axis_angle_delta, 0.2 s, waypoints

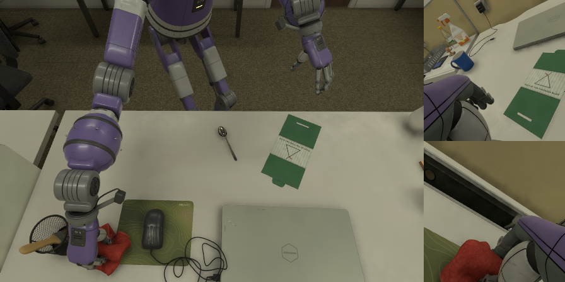R 554 -624 28, -1 1 -100, 75 -66 -1, 14, tips 20 29 125, 22 59 126, 9 56 126, -12 51 120. L 465 131 142, 0 0 -100, -100 0 0, 96, tips 15 12 123, 21 -106 124, 4 -106 125, -13 -107 122. Base. Camera 782 -432 718, -43 28 -86, 55 83 -1

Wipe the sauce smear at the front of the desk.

right position: -3.8 2.7 -0.7; rotation: -0.80 0.59 -0.12 0.2; gripper: 0.0; thumb: 0.2 4.7 -2.5; index: -0.3 -2.7 -1.3; middle: -0.4 -1.6 -0.8; ring: 0.0 -0.3 -0.1
left position: 0.0 -0.1 0.0
base: 0.0 0.0 0.0
